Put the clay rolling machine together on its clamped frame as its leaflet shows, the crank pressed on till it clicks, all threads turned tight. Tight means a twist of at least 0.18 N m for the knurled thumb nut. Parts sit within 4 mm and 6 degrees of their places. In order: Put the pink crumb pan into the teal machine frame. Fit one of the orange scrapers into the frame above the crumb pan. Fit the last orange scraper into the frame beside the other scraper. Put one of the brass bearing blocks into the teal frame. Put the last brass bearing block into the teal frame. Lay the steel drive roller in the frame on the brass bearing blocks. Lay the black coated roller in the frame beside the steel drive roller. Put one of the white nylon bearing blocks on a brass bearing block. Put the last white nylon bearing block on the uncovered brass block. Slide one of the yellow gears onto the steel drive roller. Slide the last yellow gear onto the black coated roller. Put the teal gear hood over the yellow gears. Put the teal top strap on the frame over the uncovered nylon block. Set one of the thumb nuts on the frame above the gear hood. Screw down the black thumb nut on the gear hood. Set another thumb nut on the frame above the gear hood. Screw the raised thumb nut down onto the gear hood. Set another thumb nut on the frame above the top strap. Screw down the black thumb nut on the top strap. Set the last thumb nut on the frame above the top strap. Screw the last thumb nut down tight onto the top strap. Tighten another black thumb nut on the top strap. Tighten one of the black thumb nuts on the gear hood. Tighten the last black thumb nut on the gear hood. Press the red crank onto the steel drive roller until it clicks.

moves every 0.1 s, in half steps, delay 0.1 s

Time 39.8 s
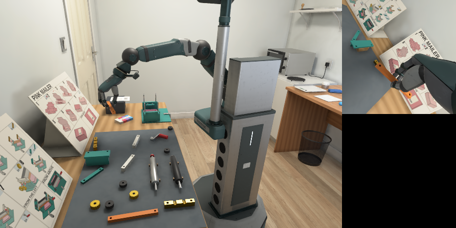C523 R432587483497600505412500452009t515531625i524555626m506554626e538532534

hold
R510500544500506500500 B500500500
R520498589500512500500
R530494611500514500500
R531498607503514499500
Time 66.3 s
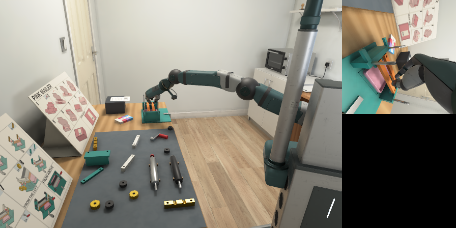C523 R475606550491581558401498488004t515533625i516560626m507544574e584565481

R505436498
R509432495
R514432493
R512450493
R506476496
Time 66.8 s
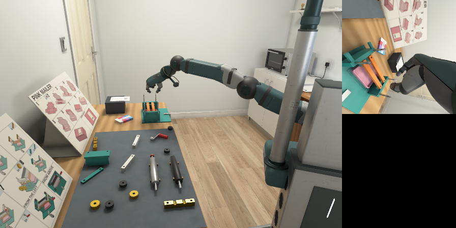C523 R477588549491581558401498488014t515526624i515567625m507544574e585564481

R503494499
R502498501
hold
R500500500
hold
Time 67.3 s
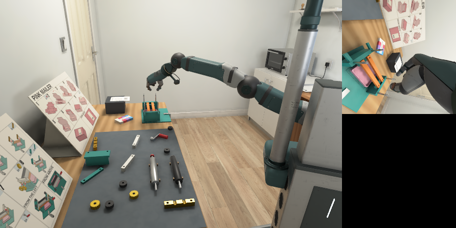C523 R478587549491581558401498488014t515526624i515567625m507544574e585563481

hold
hold
hold
B504500505
B512500514
B522500524
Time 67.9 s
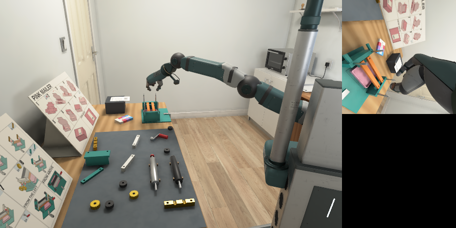C523 R477587547491581558401498487014t515526624i515567625m507544574e585563481

B530501531
R500500500 B538501540
R499500497 B545502548
B552502556
R500500500 B557503563
